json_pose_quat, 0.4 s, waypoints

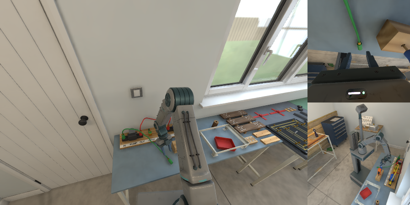R 425 28 91, -41 -24 -88, 50 -87 0, 46. Base. Camera 12 146 844, 81 -4 -59, -5 -100 0
{"arm": {"position": [0.425, 0.028, 0.091], "rotation": [0.065, 0.937, 0.249, -0.235], "gripper": 0.046}, "base": [0.000, 0.000, 0.000]}

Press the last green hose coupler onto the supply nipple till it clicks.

{"arm": {"position": [0.428, 0.028, 0.076], "rotation": [0.067, 0.931, 0.254, -0.255]}}
